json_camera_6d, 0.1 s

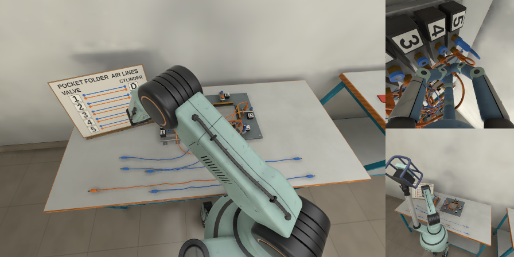R -110 -102 821, 45 -20 87, 35 -86 -38, 1, tips 0 -4 143, 10 3 145, -10 3 145. Base. Head -5 60. Camera 1551, 0 -50 -87
{"arm": {"position": [-0.110, -0.102, 0.821], "rotation": [-0.822, -0.472, 0.319, 0.346, -0.858, -0.379], "gripper": 0.001, "thumb": [0.000, -0.004, 0.143], "index": [0.010, 0.003, 0.145], "middle": [-0.010, 0.003, 0.145]}, "base": [0.000, 0.000, 0.000], "head": [-0.087, 1.046]}

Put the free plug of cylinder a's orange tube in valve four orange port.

{"arm": {"position": [-0.109, -0.099, 0.825], "rotation": [-0.822, -0.472, 0.319, 0.346, -0.859, -0.378], "gripper": 0.000, "thumb": [0.000, 0.004, 0.138], "index": [-0.008, -0.005, 0.134], "middle": [0.009, -0.005, 0.133]}, "base": [0.000, 0.000, 0.000], "head": [-0.087, 1.045]}
